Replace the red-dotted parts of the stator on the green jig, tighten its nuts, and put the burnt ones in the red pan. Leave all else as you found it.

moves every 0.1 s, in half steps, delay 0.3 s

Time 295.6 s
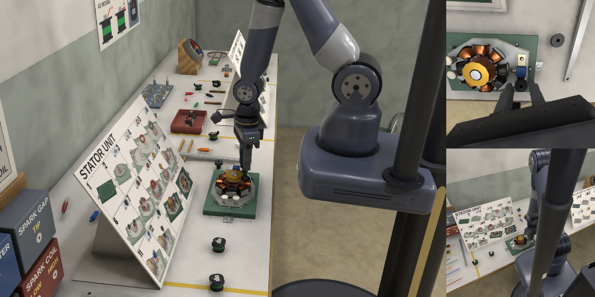C527 R518655530500600500450500586031e526512528

R500500500500384500500
R502500500500384500500
R502500500500382500500
R502498500500382500500
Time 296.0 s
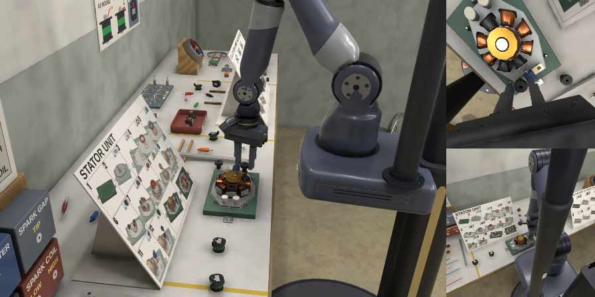C527 R518655530500600500403500526031e526512528

R502498500500382500500
R502500500500384500500
R500500500500382500500
R500500502500380500500
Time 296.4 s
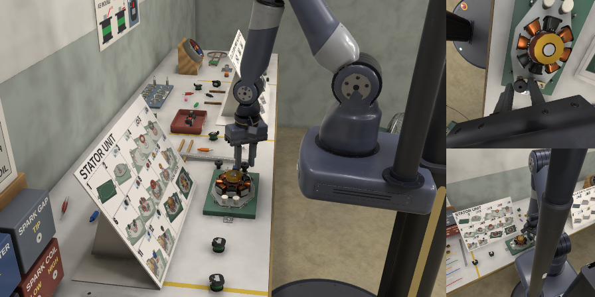C527 R518655530500600500427500432031e526512528

R501498502500382500500
R502500500500380500500
R502500500500384500500
R500500500500382500500
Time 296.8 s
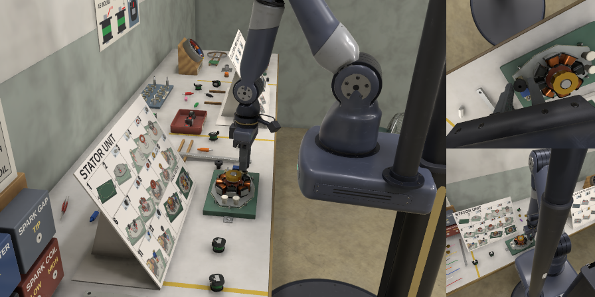C527 R518655530500600500508500400031e526512528

R500498500500384500500
R502498500502382500500
R502500500501380502500
R500500500500382500500
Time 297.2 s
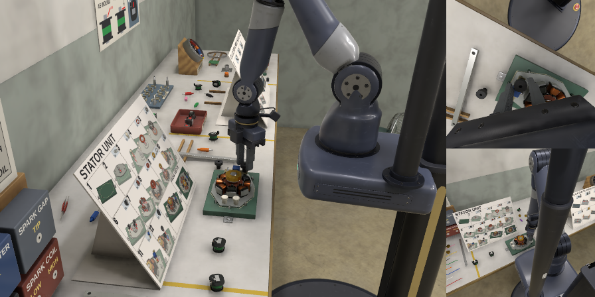C527 R518655530500600500582499442031e526512528

R502500500500380500500
R502498500500380500500
R502498500500382500500
R500500500500390500500
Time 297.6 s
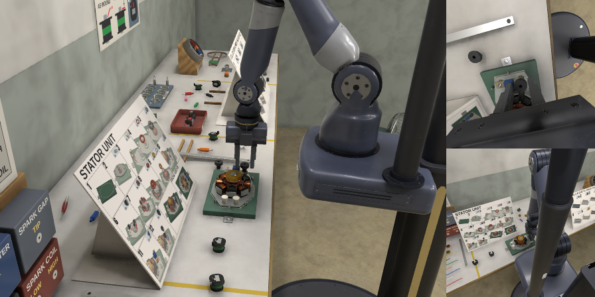C527 R518655530500600500596500528031e526512528

R500500500500432500500
R502500500500476500500
hold
hold
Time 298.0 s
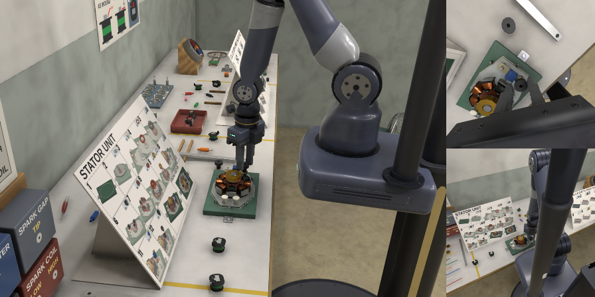C527 R518655530500600500554500584031e526512528

R500498500500550502490
R500500500500600502500
R502500500500618500500
R500500500498618500500
